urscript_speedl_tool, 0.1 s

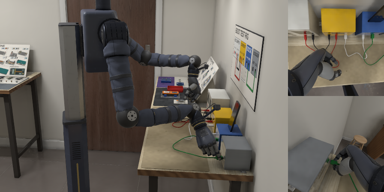R 321 640 1174, 47 88 -5, -4 -4 -100, 1, tips 11 36 123, 16 59 126, 7 45 63, -10 43 56, -22 41 51. L 242 533 1594, -59 61 -53, -63 -76 -17, 11, tips 15 -28 125, 15 -65 126, 7 -43 74, -10 -40 66, -22 -39 59. Base. Camera 685, 0 30 95, 100 -1 0

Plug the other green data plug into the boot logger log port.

speedl(in_tool([0.008, -0.003, 0.002, 0.00, 0.00, 0.00]), a=5) # right
rq_move(254) # right
set_thumb([0.000, 0.000, 0.000]) # right
set_index([0.000, 0.000, 0.000]) # right
set_middle([0.000, 0.000, 0.000]) # right
set_ring([0.000, 0.000, 0.000]) # right
set_little([0.000, 0.000, 0.000]) # right
speedl(in_tool([0.000, 0.000, 0.000, 0.00, 0.00, 0.00]), a=5) # left
rq_move(227) # left
set_thumb([0.000, 0.000, 0.000]) # left
set_index([0.000, 0.000, 0.000]) # left
set_middle([0.000, 0.000, 0.000]) # left
set_ring([0.000, 0.000, 0.000]) # left
set_little([0.000, 0.000, 0.000]) # left
set_base([0.000, 0.000, 0.00])
